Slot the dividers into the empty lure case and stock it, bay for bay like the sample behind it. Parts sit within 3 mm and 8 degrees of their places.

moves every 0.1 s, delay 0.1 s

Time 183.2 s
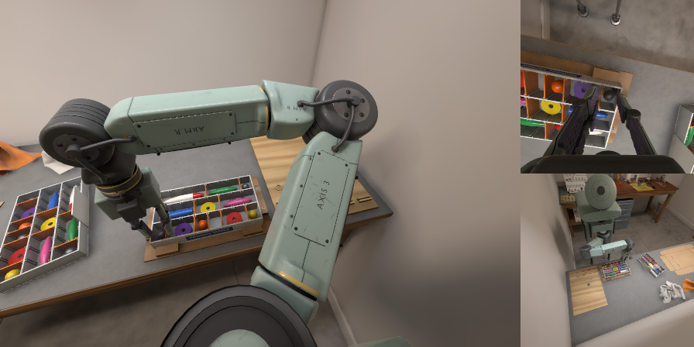C546 R444598305500600500410500456031e533543322 E486546

R543495527
R550498532e547525477
R551500533e544520472
R552501534e540506464
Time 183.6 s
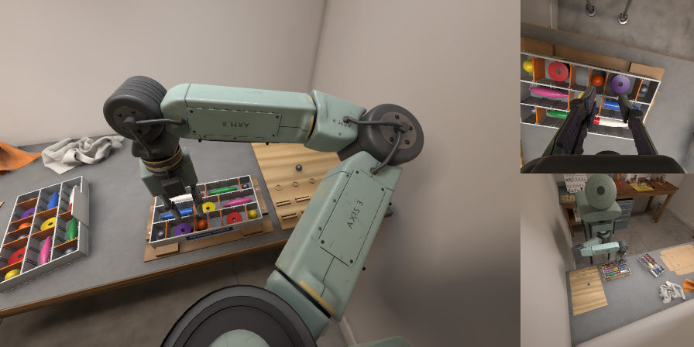C546 R461595316499600500410499456036e551551314 E486546

R552500533e535498461
R553500534e530495461
R554500535e525500466
R554500534e518494468
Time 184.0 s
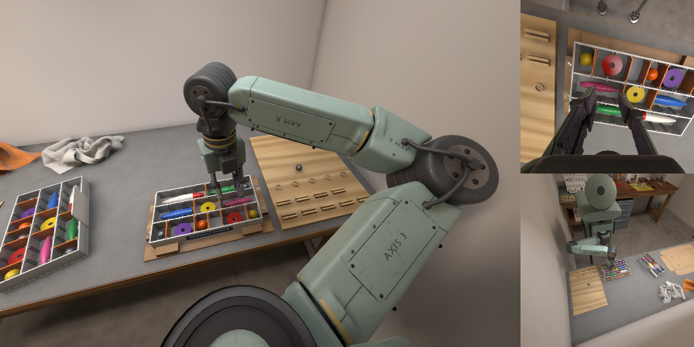C546 R484595330499600500410499456036e567553298 E486546

R552501533e514495473
R553500534
R553500534
R551502533e504495488
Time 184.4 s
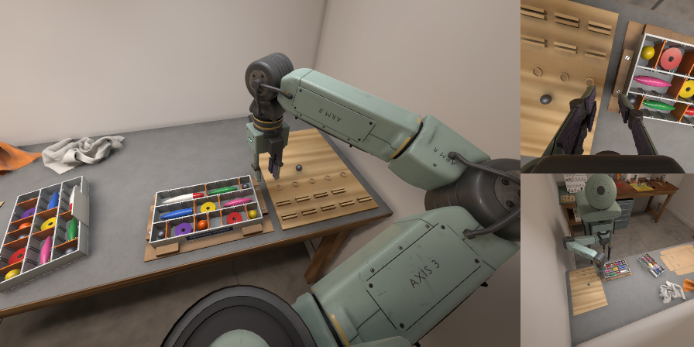C546 R507595345499600499410499456036e574553287 E486546

R547506531e502493491
R544510529e502502497
R529511520e502506500
R515508511
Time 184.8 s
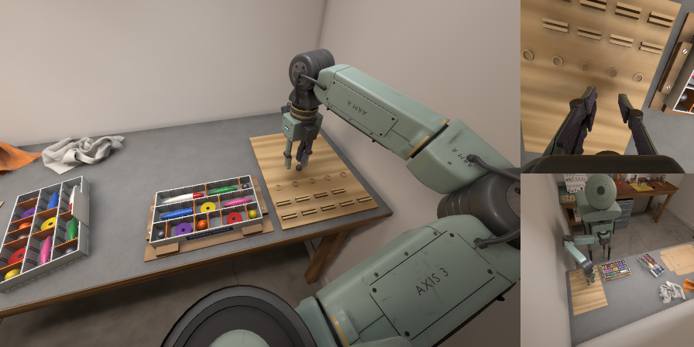C546 R528597358499600499410499456036e576553283 E486546

R505503505
hold
hold
hold
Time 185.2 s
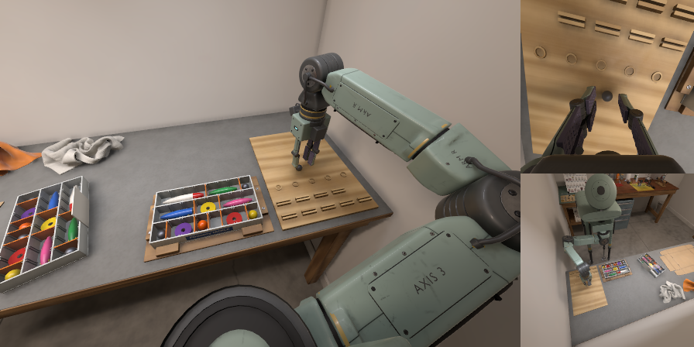C546 R532600361500600500410500456036e576554283 E486546

hold
R500509500
R500517500
R500516500
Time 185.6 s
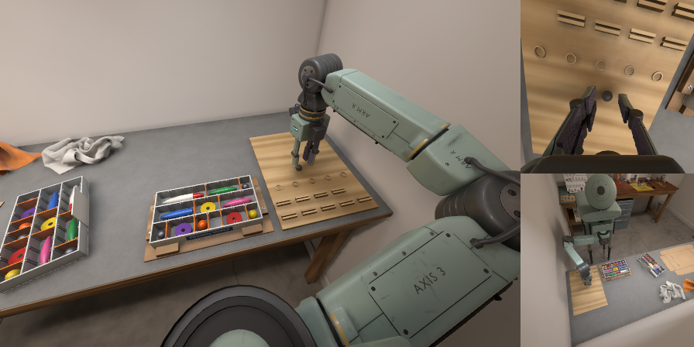C546 R532601361500600500410500456036e576555284 E486546

R500511500
R500506500
hold
hold
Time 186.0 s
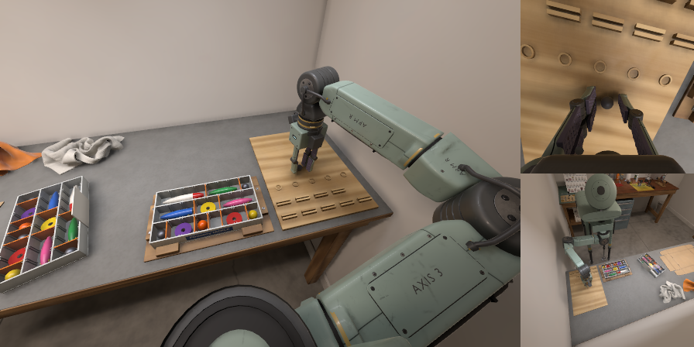C546 R532606361500600500410500456036e577557283 E486546

R500500499500500500480
hold
hold
hold
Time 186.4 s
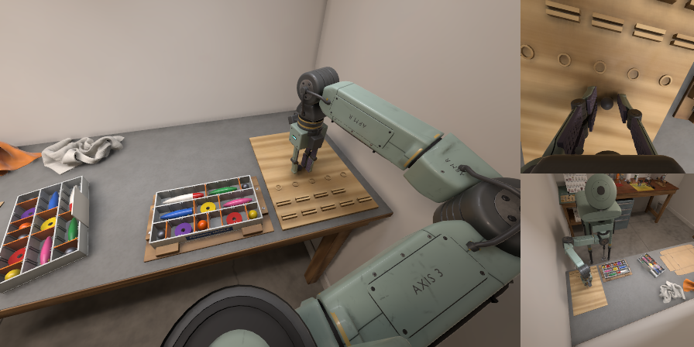C546 R532606361500600500410500456030e577557283 E486546

hold
hold
hold
hold
R500493500
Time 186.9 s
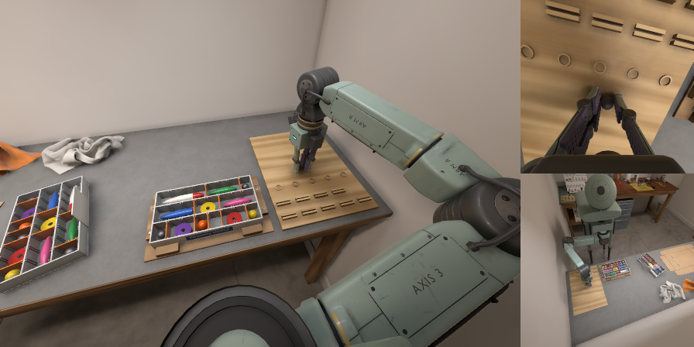C546 R532606361500600500410500456021e577557283 E486546

R499486500
R497477498
R493472494
R482478485
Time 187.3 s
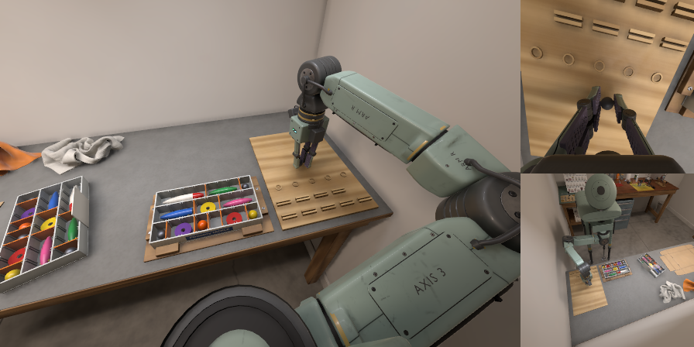C546 R531599360500600500410500456021e576555283 E486546

R471491476
R463498469
R458499464
R457500463
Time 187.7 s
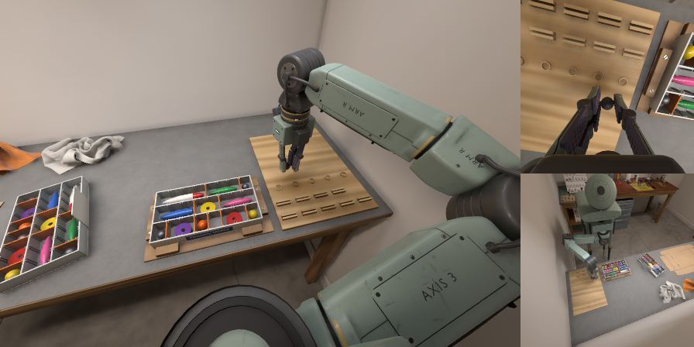C546 R518595349501600501410501456021e575550281 E486546

R456500463
R456500464
R455500463
R456500463
